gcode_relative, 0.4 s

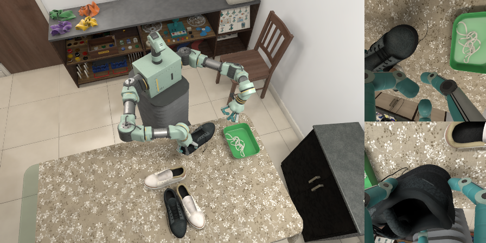R 511 -157 246, -1 20 -98, -85 -52 -10, 91, tips 0 -57 146, 46 22 146, -47 22 147. L 573 128 341, -4 -35 -94, -5 94 -35, 9, tips 0 0 147, 16 -9 109, -16 -10 109. Base. Camera 994 -568 1564, -41 32 -85, 64 77 -1

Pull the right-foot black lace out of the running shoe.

T1 G91 G1 X0.0 Y0.0 Z0.0 A0.0 B0.0 C0.0 S75.4
T2 G91 G1 X-34.4 Y-83.6 Z-4.2 A-0.8 B-1.6 C0.2 S9.2
